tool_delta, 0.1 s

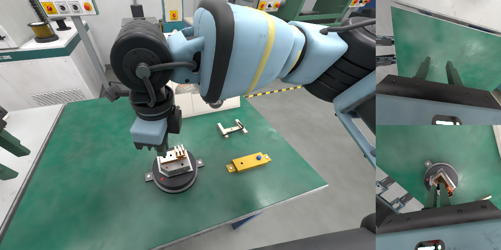R -59 279 191, -1 100 0, 14 0 99, 9. L -333 245 138, 1 100 0, -28 0 96, 40. Base. Head -8 46. Camera 396, 0 72 69, 100 0 0

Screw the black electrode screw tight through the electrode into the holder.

R501501504500500500491 B500500500
